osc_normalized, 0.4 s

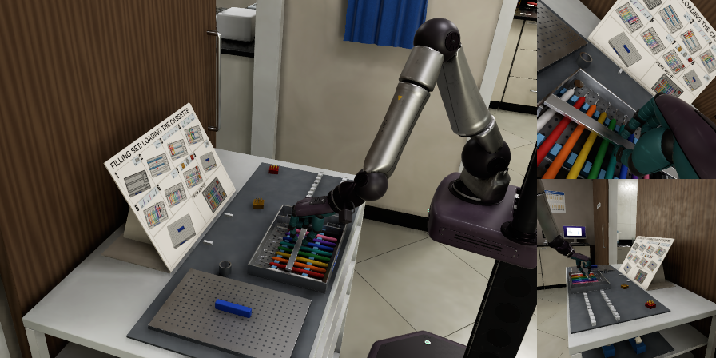R 420 330 915, 18 -1 -98, 97 16 17, 2, tips 15 34 124, 16 57 125, 7 45 62, -10 42 56, -22 42 51. Base. Camera 58 1297 1646, 38 -79 -48, -89 -45 5

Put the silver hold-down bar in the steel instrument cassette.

[0.011, 0.013, -0.039, 0.028, -0.090, -0.015, 0.99, 0.000, 0.000, 0.000, 0.000, 0.000, 0.000, 0.000, 0.000, 0.000, 0.000, 0.000, 0.000, 0.000, 0.000, 0.000, 0.000, 0.000, 0.000]
